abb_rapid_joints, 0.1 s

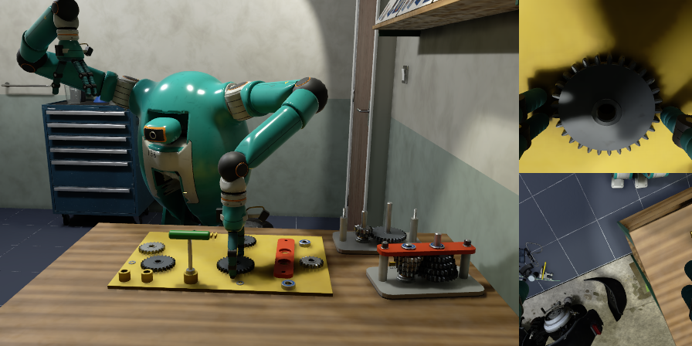R joints 107 72 -46 115 126 -115 -11, 314 -198 402, 0 0 -100, 0 100 0, 126, tips 0 -75 146, 12 74 147, -12 74 147. L joints 84 84 -99 96 -82 60 52, 435 423 25, 0 0 -100, 91 41 0, 95, tips 0 56 145, 12 -57 147, -12 -56 147. Torso joints 479. Base. Camera 1348 933 507, -87 -42 -24, -44 90 1
T_ROB_R: MoveAbsJ [106.9,71.9,-46.2,114.6,126.1,-115.0,-10.6], vmax, fine, tool0;
T_ROB_R: g_MoveTo 126.1;
T_ROB_R: Set_thumb [0.0,-74.9,145.6];
T_ROB_R: Set_index [11.5,73.6,146.7];
T_ROB_R: Set_middle [-11.5,73.6,146.7];
T_ROB_L: MoveAbsJ [84.1,83.8,-99.4,96.3,-82.4,59.5,51.5], vmax, fine, tool0;
T_ROB_L: g_MoveTo 95.2;
T_ROB_L: Set_thumb [0.0,55.8,145.5];
T_ROB_L: Set_index [11.5,-56.7,146.6];
T_ROB_L: Set_middle [-11.5,-56.3,146.5];
Set_torso [479.1];
Set_base [0.0,0.0,0.0];

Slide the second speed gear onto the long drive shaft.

T_ROB_R: MoveAbsJ [107.0,71.8,-46.2,114.6,126.1,-115.0,-10.6], vmax, fine, tool0;
T_ROB_L: MoveAbsJ [84.0,83.8,-99.5,96.4,-82.7,59.2,51.8], vmax, fine, tool0;
T_ROB_L: g_MoveTo 87.7;
T_ROB_L: Set_thumb [0.0,57.1,145.5];
T_ROB_L: Set_index [11.5,-48.3,146.3];
T_ROB_L: Set_middle [-11.5,-47.6,146.2];
Set_base [-0.1,0.2,0.0];
